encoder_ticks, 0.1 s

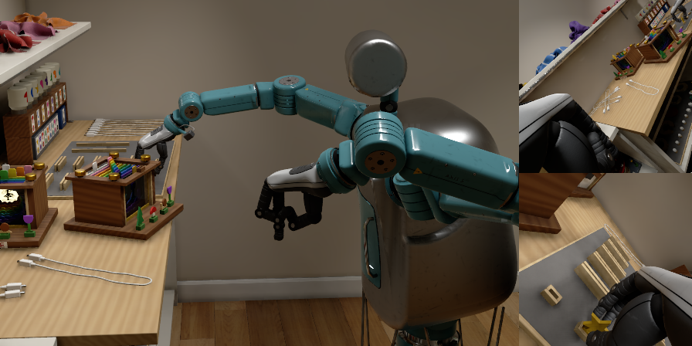R joints 120 59 -116 66 87 -42 8, 681 -508 50, 7 -17 -98, 100 1 7, 16, tips 15 31 124, 24 62 126, 7 62 125. L joints 79 117 -43 108 136 -64 -33, 397 461 240, 22 -14 -97, -84 48 -26, 0, tips 21 -44 81, 18 -47 124, 6 -44 75. Torso joints 178. Base. Camera 486 1433 638, -6 -95 -30, -100 6 1
3415,2716,731,2796,3040,1567,2143,16,15,31,124,24,62,126,7,62,125,2942,3375,1561,3273,3599,1324,1670,0,21,-44,81,18,-47,124,6,-44,75,178,0,0,2048

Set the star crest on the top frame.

3415,2716,731,2795,3040,1567,2142,12,15,34,124,24,58,126,7,59,125,2942,3375,1562,3273,3599,1323,1670,0,21,-44,81,17,-48,125,6,-44,75,178,0,0,2048
